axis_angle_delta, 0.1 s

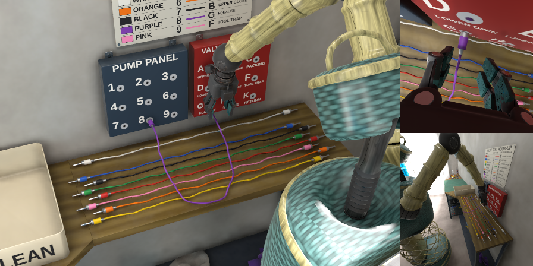R 780 -176 953, 22 -5 -98, -21 -98 0, 56. Base. Camera -369 601 2007, 65 -40 -64, -52 -86 1

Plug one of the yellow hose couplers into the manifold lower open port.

position: -2.7 -2.1 1.0; rotation: 0.01 0.09 -1.00 8.0
base: 0.0 0.0 0.0
